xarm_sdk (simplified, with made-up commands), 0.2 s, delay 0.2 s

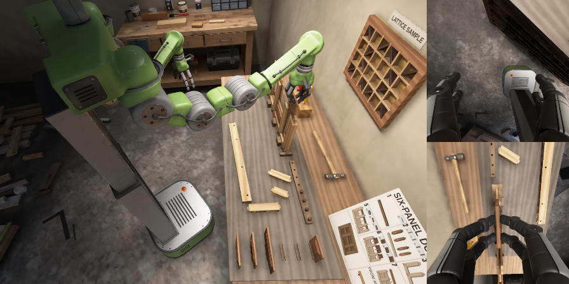R 681 -273 334, 0 0 -100, -81 58 0, 3, tips 19 -9 146, 18 10 146, -18 10 146, -18 -9 146. L 426 315 230, 0 0 -100, 0 -100 0, 126, tips 18 74 147, 18 -74 147, -18 -74 147, -18 74 147. Base. Camera -9 -691 989, 31 54 -78, 81 -58 -8
right.set_servo_cartesian([681.5, -273.2, 333.9, 179.9, 0.3, -125.7])
right.set_gripper_position(19)
right.move_thumb(18.7, -9.2, 145.8)
right.move_index(18.4, 9.5, 145.9)
right.move_middle(-18.4, 9.9, 146.1)
right.move_ring(-18.4, -8.7, 146.4)
left.set_servo_cartesian([426.2, 315.0, 229.9, -179.9, 0.0, 0.0])
left.set_gripper_position(850)
left.move_thumb(18.4, 74.0, 146.6)
left.move_index(18.4, -74.1, 146.5)
left.move_middle(-18.4, -74.1, 146.5)
left.move_ring(-18.4, 74.1, 146.5)
base.move(0.0, 0.0, 0.0)

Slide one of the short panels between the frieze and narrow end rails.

right.set_servo_cartesian([680.6, -273.4, 254.2, 187.4, 0.6, -125.7])
right.set_gripper_position(0)
right.move_thumb(18.7, -0.4, 141.6)
right.move_index(18.4, -4.1, 140.1)
right.move_middle(-18.4, -5.0, 139.5)
right.move_ring(-18.4, 6.9, 139.1)
left.set_servo_cartesian([426.0, 315.1, 229.7, -179.9, 0.1, 0.0])
base.move(0.2, 0.0, 0.0)
